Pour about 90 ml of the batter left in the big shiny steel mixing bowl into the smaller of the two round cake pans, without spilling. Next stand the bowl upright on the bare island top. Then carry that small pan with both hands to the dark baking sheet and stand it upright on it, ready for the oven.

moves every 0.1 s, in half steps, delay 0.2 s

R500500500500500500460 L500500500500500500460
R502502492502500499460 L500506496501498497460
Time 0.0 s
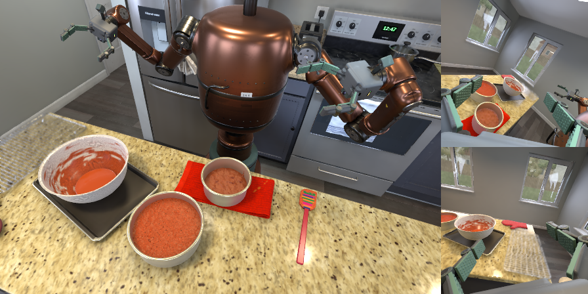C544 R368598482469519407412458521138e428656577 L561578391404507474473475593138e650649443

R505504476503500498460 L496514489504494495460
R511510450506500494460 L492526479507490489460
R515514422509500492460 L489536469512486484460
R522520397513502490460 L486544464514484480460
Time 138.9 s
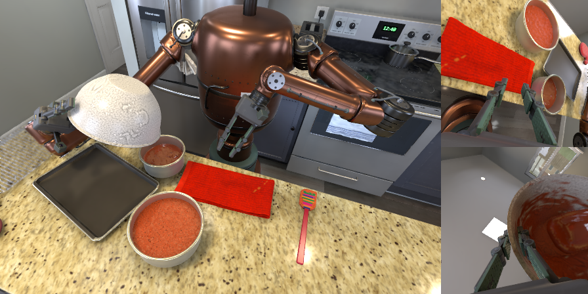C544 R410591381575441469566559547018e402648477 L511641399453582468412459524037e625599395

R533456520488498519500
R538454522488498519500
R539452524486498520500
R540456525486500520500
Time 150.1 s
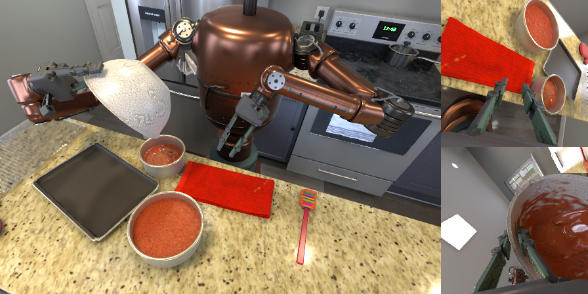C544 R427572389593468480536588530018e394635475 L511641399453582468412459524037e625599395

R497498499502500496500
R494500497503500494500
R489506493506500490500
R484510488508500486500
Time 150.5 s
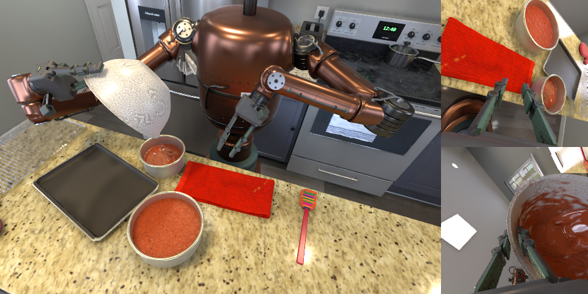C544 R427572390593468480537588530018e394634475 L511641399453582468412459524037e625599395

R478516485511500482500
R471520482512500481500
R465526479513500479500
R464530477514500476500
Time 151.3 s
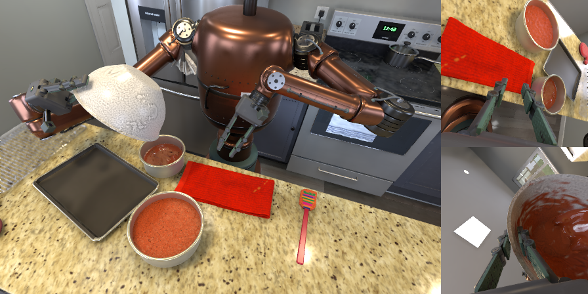C544 R419579384586455477550578538018e397639474 L511641399453582468412459524037e625599395

R468538481516500475500
R471536482514500476500
R478532485513500479500
R481528488511500482500
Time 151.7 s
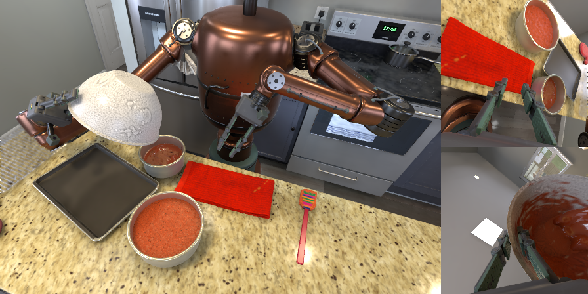C544 R412587380579445471561565545018e401644474 L511641399453582468412459524037e625599395

R488518491508500486500
R493512495506500490500
R499502498
R504494502503500498500
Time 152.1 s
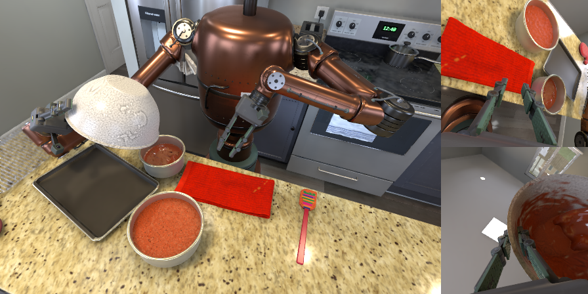C544 R409591378574441469566558548018e403646474 L511641399453582468412459524037e625599395

R507484505499500503500
R514476508497500506500
R520468511494500510500
R524464514492500514500
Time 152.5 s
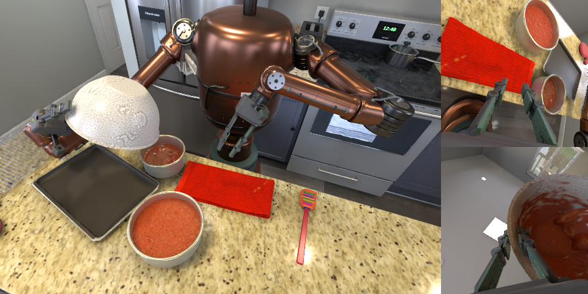C544 R409591378575441469566558548018e402646474 L511641399453582468412459524037e625599395

R529458518491500517500
R533456520488498519500
R536454523488498519500
R539454524486500520500
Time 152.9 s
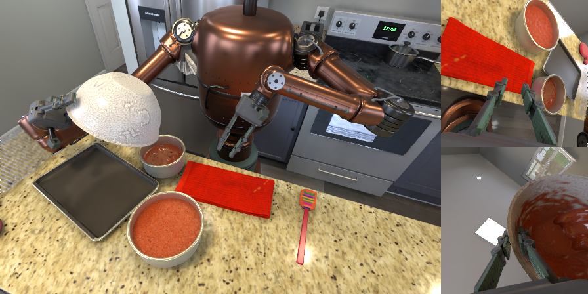C544 R412586380579446471561566544018e400644475 L511641399453582468412459524037e625599395

R540456525486500520500
R540460525489500520500
R537464525488500519500
R538468522489500518500
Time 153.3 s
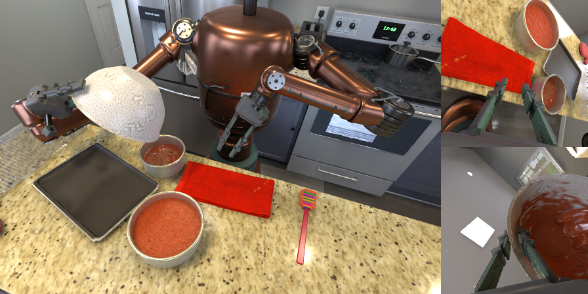C544 R419578384587456476550578538018e396638475 L511641399453582468412459524037e625599395

R533472520490500515500
R529476518493498511500
R521484513495498507500
R514488508
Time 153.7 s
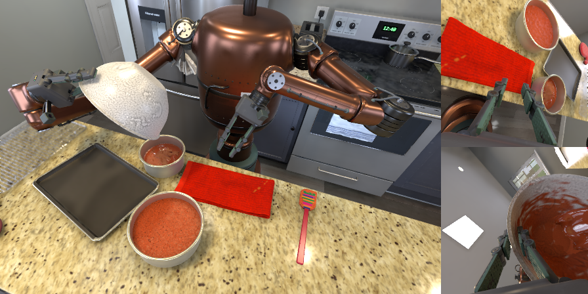C544 R425574388591465479540586532018e394635475 L511641399453582468412459524037e625599395

R505494504
R497498499502500496500
R490504494505500493500
R482510489507502489500
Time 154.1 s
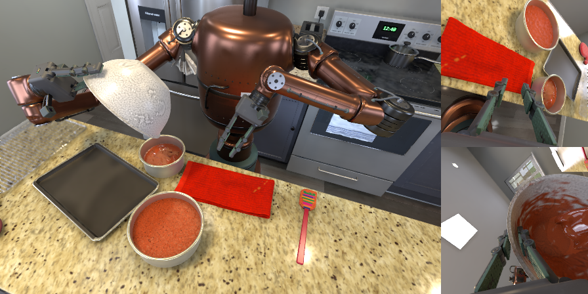C544 R427572389593467481537588530018e393634475 L511641399453582468412459524037e625599395

R476516486512500484500
R471522482514500480500
R465526479515500478500
R464530477516502475500
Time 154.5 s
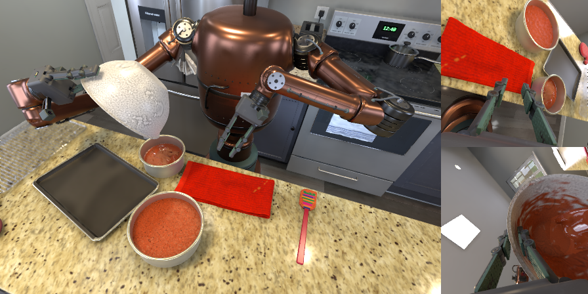C544 R424574388591463479542585533018e394636475 L511641399453582468412459524037e625599395

R461534476515502473500
R461538476516502472500
R464540477516500472500
R465542476517500474500
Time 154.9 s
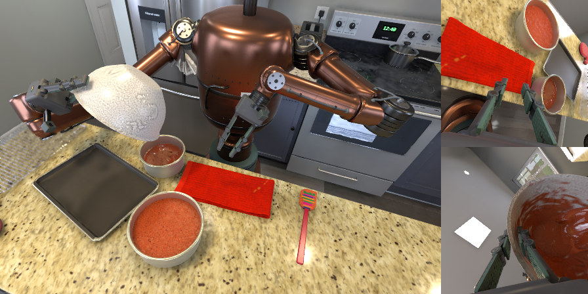C544 R418580384585454476552576539018e397640475 L511641399453582468412459524037e625599395

R469538479516500475500
R474536483515500478500
R476530486513500479500
R482526489512500481500
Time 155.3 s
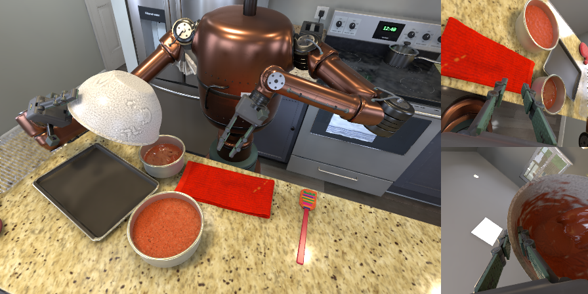C544 R412587380579445472561565545018e400644474 L511641399453582468412459524037e625599395

R486520492510500485500
R493512495
R497502499
R503494501502500499500
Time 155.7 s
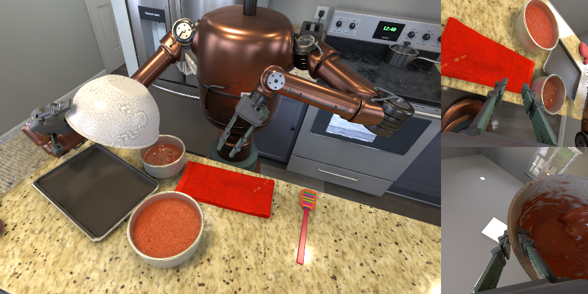C544 R409591378574440469566557548018e402646475 L511641399453582468412459524037e625599395

R509484504499500503500
R514476508497500506500
R520468511494500510500e493490495
R522464515493500511500e489488497
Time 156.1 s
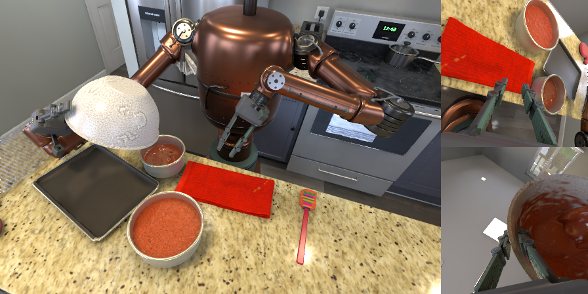C544 R409591378575441469566558548018e401645475 L511641399453582468412459524037e625599395

R529458518490500515500e486484496
R533456520489500518500e483482498
R536454523488500519500e482480497
R539454524487500521500e483478498
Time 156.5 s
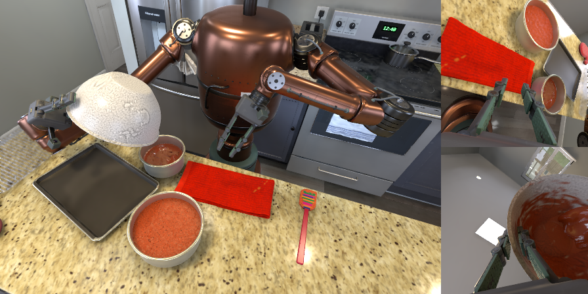C544 R413585381580447472560567544018e399642474 L511641399453582468412459524037e625599395

R540456525486500520500
R543460526487500521500
R540464525488500519500
R537468525489500518500
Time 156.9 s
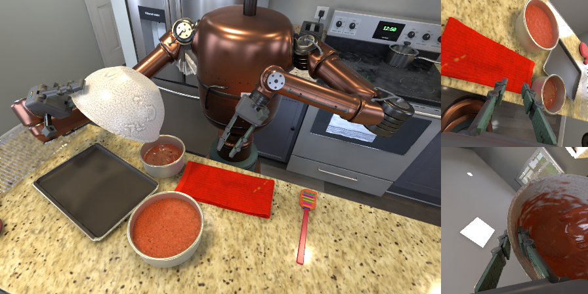C544 R419578384587456476550578538018e396639474 L511641399453582468412459524037e625599395

R533472520492500514500
R526478517493500511500
R521482513495498507500
R514488508
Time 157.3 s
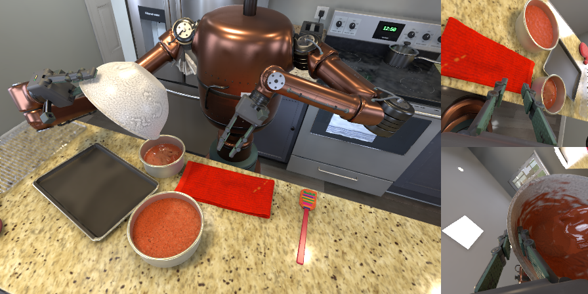C544 R425574388591464479541585532018e394636475 L511641399453582468412459524037e625599395

hold
R504496502502500499500
hold
hold
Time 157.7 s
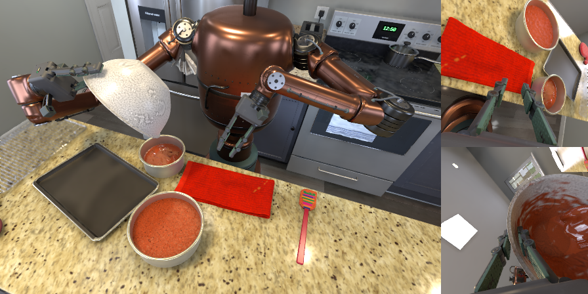C544 R427572389593468480537588530018e394635475 L511641399453582468412459524037e625599395

R500498500501500497500
hold
hold
hold
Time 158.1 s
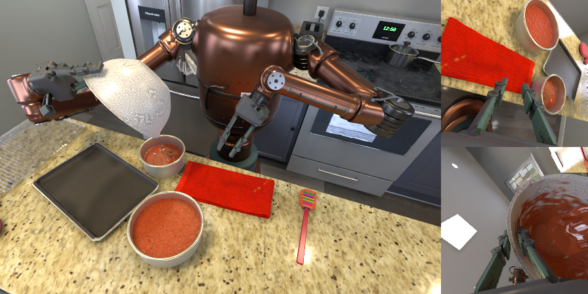C544 R427572390593468480537588530018e393634475 L511641399453582468412459524037e625599395

hold
hold
R503498501
hold
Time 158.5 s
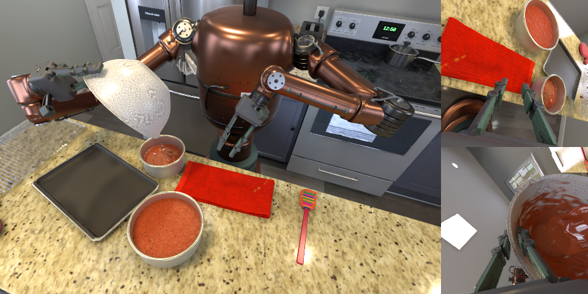C544 R427572389593468480537588530018e393634475 L511641399453582468412459524037e625599395

hold
R497500499502500496500
R494502497504500495500
R489506493507500492500
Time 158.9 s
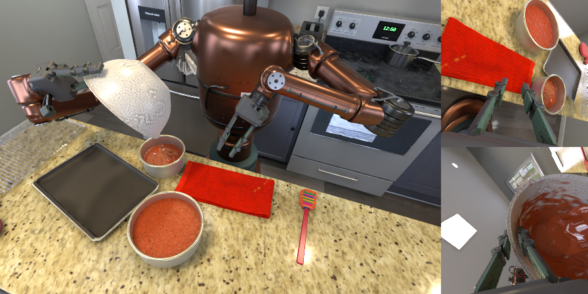C544 R428572389593468480537588530018e394634475 L511641399453582468412459524037e625599395

R483510491509500488500
R478514485511500482500
R471520482511500480500
R466526478512500477500
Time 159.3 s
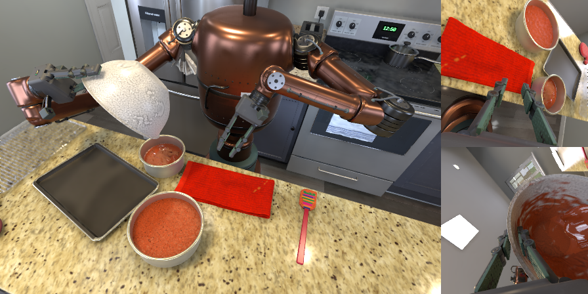C544 R425574388592465480540586532018e394636475 L511641399453582468412459524037e625599395

R464532477516502475500
R461534476517502474500
R461536476517502474500
R462538478517500474500
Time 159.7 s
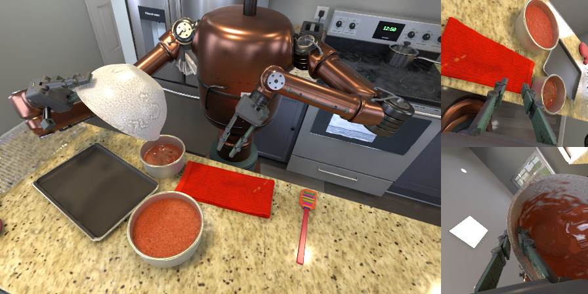C544 R420578385587456477549579537018e397639475 L511641399453582468412459524037e625599395

R464540477517500474500
R469540479516500475500
R474536483514500476500
R479532487513500479500
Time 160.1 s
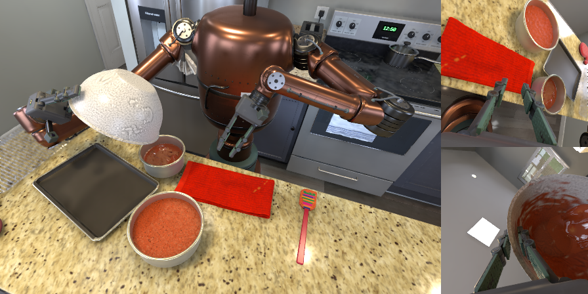C544 R413585381581447473559568544018e400643474 L511641399453582468412459524037e625599395

R482526489512500481500
R486520492510500485500
R492512493
R499502498
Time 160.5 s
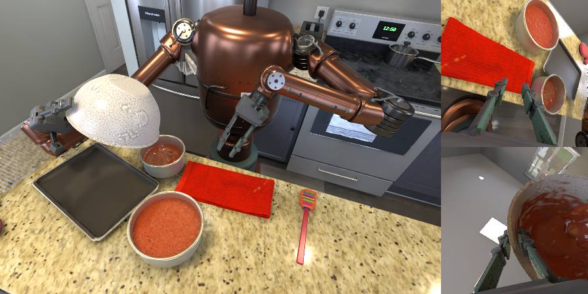C544 R410591378575441469566559548018e402646474 L511641399453582468412459524037e625599395

R503494501502500499500
R510484506499500503500
R512476509497500506500
R519468512494500510500
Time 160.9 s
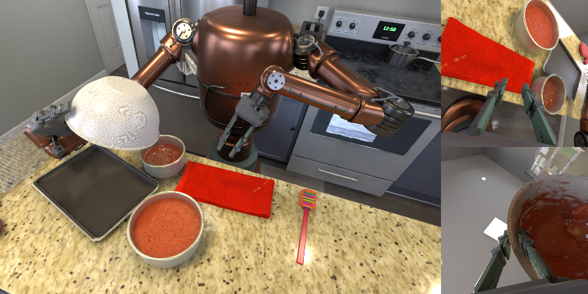C544 R409592378574441469566557548018e402646474 L511641399453582468412459524037e625599395

R524464514491500512500
R529460518490500515500
R534456519489500518500
R536454523488500519500
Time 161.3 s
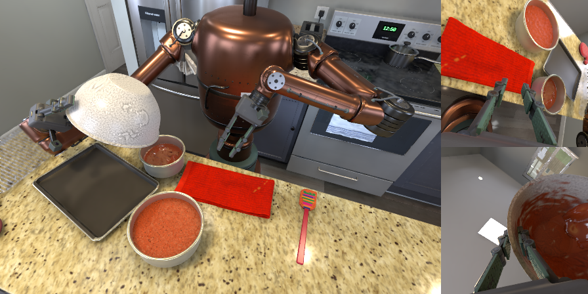C544 R412587380578445471562564545018e400644474 L511641399453582468412459524037e625599395

R539452524487500521500
R540456525487500521500
R540458525487500521500
R539464524488500519500
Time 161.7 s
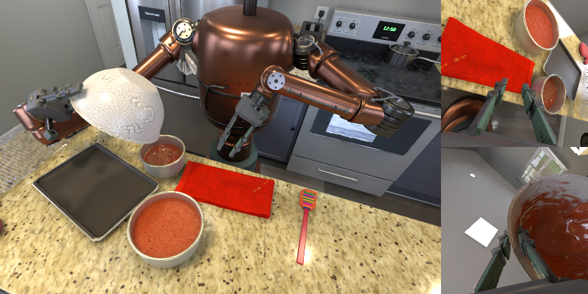C544 R418580383585453475553575539018e397639475 L511641399453582468412459524037e625599395

R536468523488498516500
R533472520492498514500
R528478516493498511500
R521484513495500507500
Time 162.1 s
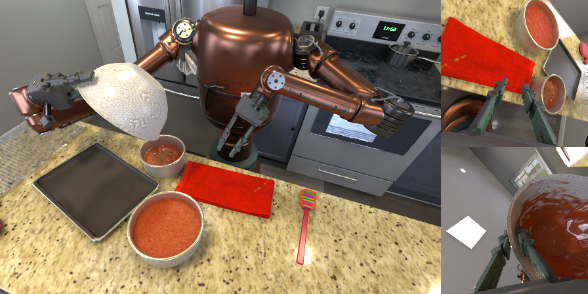C544 R423575387590462478544584534018e395636475 L511641399453582468412459524037e625599395

R514490508498500504500
R505494504
R497498499502500496500
R490504494505500493500
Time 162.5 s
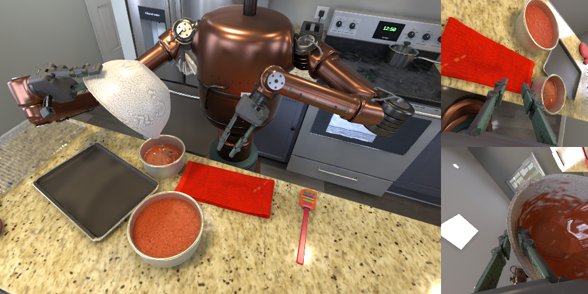C544 R427572389592467480538588530018e393634475 L511641399453582468412459524037e625599395

R482510489509500488500
R476516486511500482500
R471520482511500480500
R466526478513502479500
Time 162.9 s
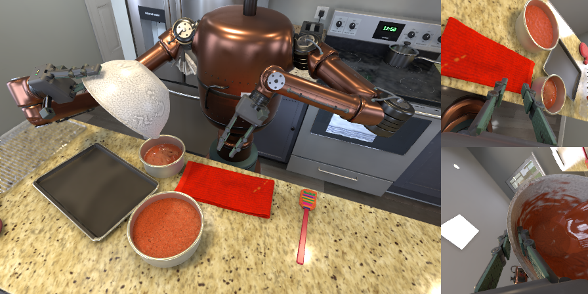C544 R425573388592465480540586532018e394635475 L511641399453582468412459524037e625599395

R464530477516500475500e519526493
R461536476517500474500e522530494
R461538476516500472500e523530496
R464540477516502472500e521532500
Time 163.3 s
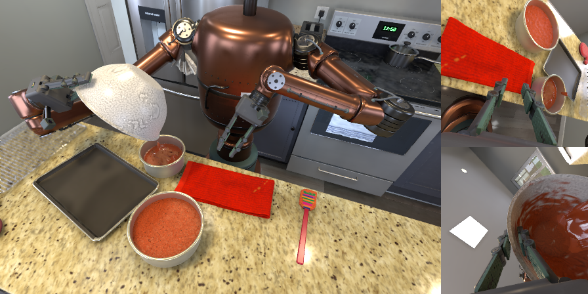C544 R421577385588458477548580536018e396638475 L511641399453582468412459524037e625599395

R465540479517502474500e519530501
R468540481517502474500
R472536484517500477500
R478532485513500479500
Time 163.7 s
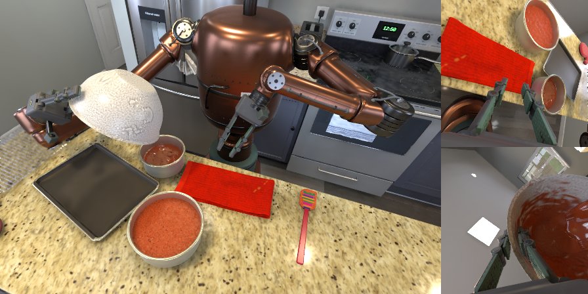C544 R413585381580447473559568544018e400643474 L511641399453582468412459524037e625599395

R482526489511500482500
R488518491508500486500
R493512495
R499502498
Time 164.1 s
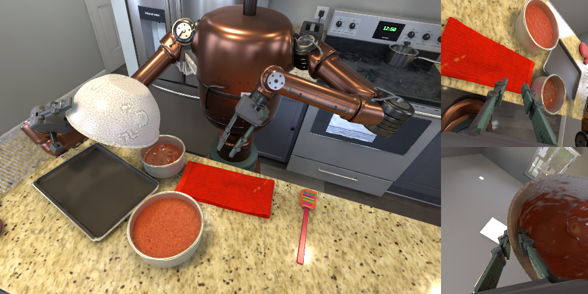C544 R410591378575441469566559547018e402646474 L511641399453582468412459524037e625599395

R503494501502500499500
R509484504499500503500
R514476508497500506500
R519468512494500510500
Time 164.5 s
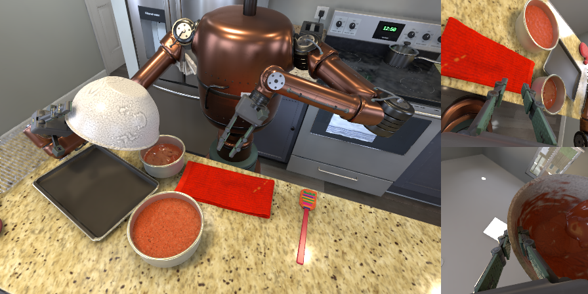C544 R409592378574441469566557548018e402646474 L511641399453582468412459524037e625599395

R524464514493500511500
R529458518490500515500
R533456520489500518500
R536454523489500520500
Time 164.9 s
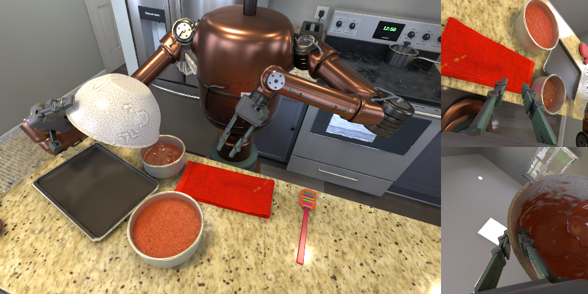C544 R411588379578444471563563546018e401644474 L511641399453582468412459524037e625599395

R539454524487500521500
R540456525487498521500
R540460525486498520500
R539464524488500519500
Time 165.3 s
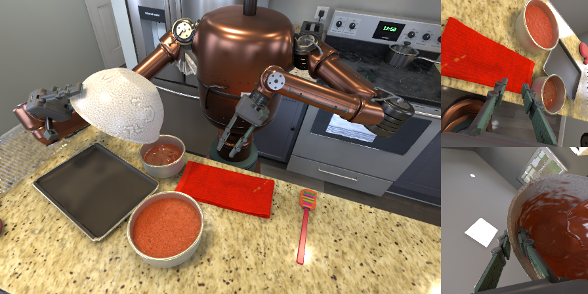C544 R417581383584453474554574540018e398640475 L511641399453582468412459524037e625599395

R536468523489500518500
R533472520492500514500
R527476519493500511500
R521484513495500507500
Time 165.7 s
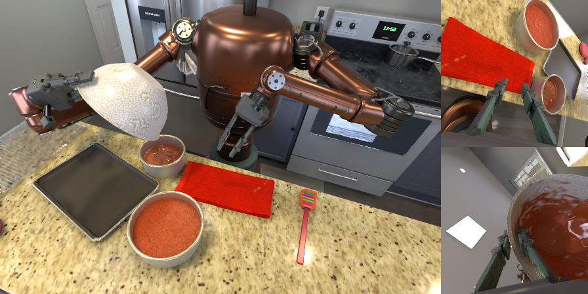C544 R424575387590463478542584533018e394636475 L511641399453582468412459524037e625599395

R514488508498500504500
R507492505
hold
hold
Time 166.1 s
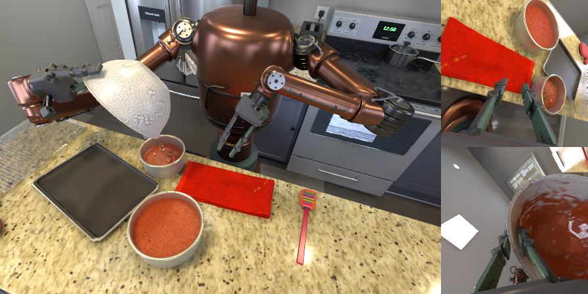C544 R427572389592468480537588530018e393634475 L511641399453582468412459524037e625599395

R501498502501500497500
hold
hold
hold
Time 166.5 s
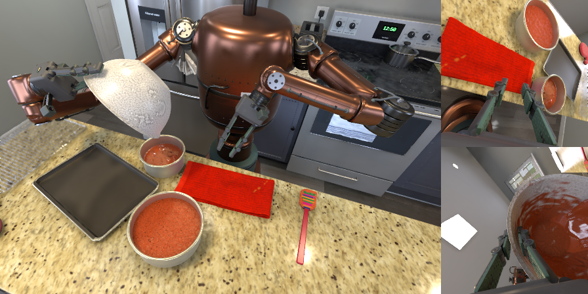C544 R428572389593468480537588530018e393634475 L511641399453582468412459524037e625599395

hold
R500498500502500499500
hold
hold
